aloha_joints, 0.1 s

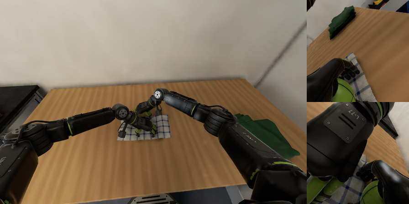R joints 61 13 -74 57 93 -56 -56, 541 14 816, 1 2 -100, 7 100 2, 66, tips 15 6 124, 21 87 125, 4 87 125, -13 87 122, -27 88 109. L joints 64 28 -89 88 94 -48 -45, 428 3 815, -1 -1 -100, 7 100 -2, 67, tips 15 -5 125, 21 -87 126, 4 -87 125, -12 -86 122, -28 -88 109. Torso joints 448. Base. Head -6 46. Camera 103 -8 1418, 69 -7 -72, -10 -100 0
[1.113, 0.490, -1.554, 1.531, 1.632, -0.837, -0.782, 0.70, 0.015, -0.005, 0.125, 0.021, -0.087, 0.126, 0.004, -0.087, 0.125, -0.012, -0.086, 0.122, -0.028, -0.088, 0.109, 1.070, 0.231, -1.290, 0.991, 1.618, -0.985, -0.974, 0.69, 0.015, 0.006, 0.124, 0.021, 0.087, 0.125, 0.004, 0.087, 0.125, -0.013, 0.087, 0.122, -0.027, 0.088, 0.109, 0.448, 0.000, 0.000, 0.000, -0.099, 0.800]

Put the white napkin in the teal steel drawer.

[1.108, 0.489, -1.555, 1.526, 1.633, -0.834, -0.789, 0.56, 0.015, -0.017, 0.125, 0.021, -0.083, 0.126, 0.004, -0.085, 0.126, -0.012, -0.083, 0.122, -0.028, -0.085, 0.109, 1.069, 0.229, -1.290, 0.985, 1.619, -0.986, -0.977, 0.68, 0.015, 0.006, 0.125, 0.021, 0.086, 0.125, 0.004, 0.088, 0.125, -0.013, 0.087, 0.122, -0.027, 0.090, 0.109, 0.448, 0.000, 0.000, 0.000, -0.097, 0.800]
